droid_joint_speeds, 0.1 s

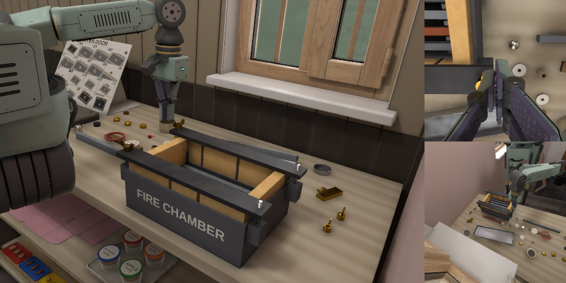R joints -74 106 75 107 70 99 143, 656 132 181, 0 0 -100, 0 100 0, 0. Torso joints 613. Base. Camera 57 -407 463, 76 51 -41, 57 -82 6

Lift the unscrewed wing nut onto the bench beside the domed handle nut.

[0.20, 0.03, 0.04, -0.15, 0.01, 0.00, -0.04, 0.74, 0.000, 0.000, 0.000, 0.00]
